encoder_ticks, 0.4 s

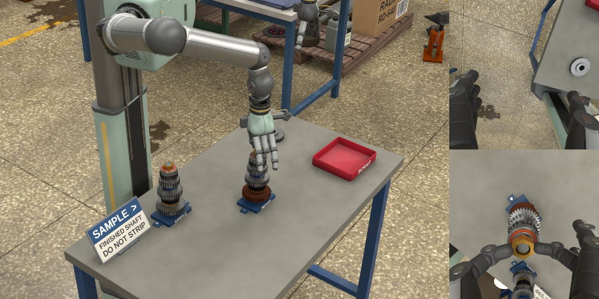R joints 117 36 -127 105 -65 16 -159, 527 -225 1006, 0 1 -100, 69 -72 -1, 26, tips 0 -24 129, 23 78 145, 0 20 131, -23 78 145. L joints 141 64 -135 113 -84 20 -139, 452 402 1106, 0 0 -100, 0 -100 0, 126, tips 0 76 145, 23 -74 147, 0 -74 147, -23 -74 147. Torso joints 792. Base. Camera 1087 -1655 2048, -35 75 -56, 91 43 0
3377,2463,600,3241,1314,2225,241,26,0,-24,129,23,78,145,0,20,131,-23,78,145,3655,2771,508,3329,1087,2272,471,126,0,76,145,23,-74,147,0,-74,147,-23,-74,147,792,0,0,2048

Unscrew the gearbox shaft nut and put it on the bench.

3353,2476,635,3240,1286,2209,482,43,0,-33,129,23,92,137,0,29,130,-23,92,137,3655,2771,509,3330,1087,2272,471,126,0,76,145,23,-74,147,0,-74,147,-23,-74,147,792,0,0,2048
